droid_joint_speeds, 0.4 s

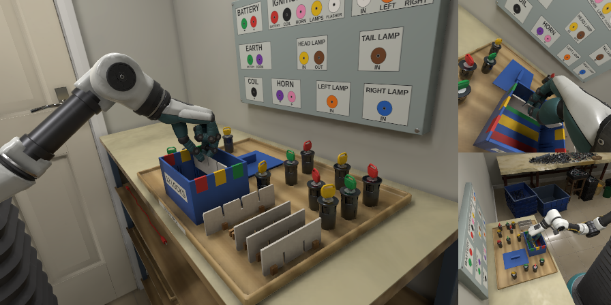R joints 19 17 105 12 -76 6, 550 -320 956, 16 -3 -99, 99 -3 16, 0, tips 15 40 124, 24 52 126, 6 53 125, -10 43 56, -22 42 51. Torso joints 391. Base. Camera 318 -825 1163, 47 81 -35, 84 -54 -11

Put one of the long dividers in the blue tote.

[-0.16, 0.00, 0.04, -0.04, 0.31, 0.03, 1.00, 0.000, 0.000, 0.000, 0.000, 0.000, 0.000, 0.000, 0.000, 0.000, 0.000, 0.000, 0.000, 0.000, 0.000, 0.000, 0.000, 0.000, 0.000, 0.000]
